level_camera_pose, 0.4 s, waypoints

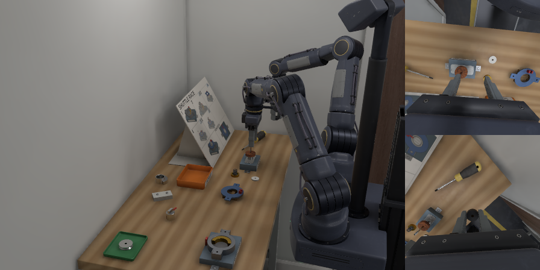R 322 738 1892, 0 100 0, 84 0 54, 26. L 198 757 1676, 0 100 -1, -27 -1 -96, 56. Base. Camera 1737, 0 40 92, 100 0 0
R581685723500600500584500554026 L549689669500600499473499404056 B500500500

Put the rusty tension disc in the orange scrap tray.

R581685723500600500584500554017 L549700679500600500473500404056
